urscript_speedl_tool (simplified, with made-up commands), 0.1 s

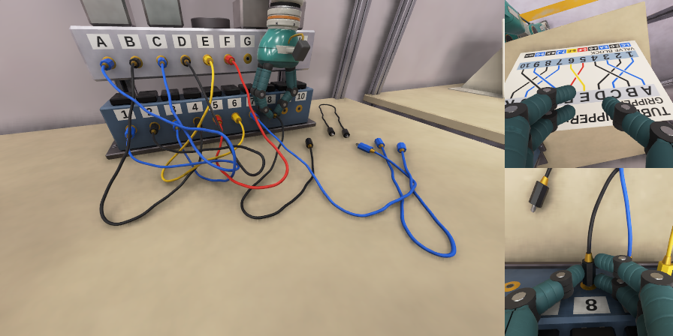R 47 131 414, -6 100 -4, -91 -7 -42, 9, tips 0 -13 144, 12 13 147, -12 12 146. L -480 -165 -97, -1 100 -2, -100 -1 -4, 27, tips 0 22 146, 12 -21 147, -12 -21 147. Base. Head -20 35. Camera 197, 0 58 81, 100 0 0

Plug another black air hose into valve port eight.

right: speedl(in_tool([0.000, 0.000, 0.000, -0.02, 0.03, 0.00]), a=5)
right: rq_move(234)
right: set_thumb([0.000, -0.033, 0.007])
right: set_index([0.000, 0.032, 0.006])
right: set_middle([0.000, 0.025, 0.005])
left: speedl(in_tool([0.000, 0.000, 0.000, 0.00, 0.00, 0.00]), a=5)
left: rq_move(201)
left: set_thumb([0.000, 0.000, 0.000])
left: set_index([0.000, 0.000, 0.000])
left: set_middle([0.000, 0.000, 0.000])
set_base([0.000, 0.000, 0.00])
set_head([0.00, 0.00])
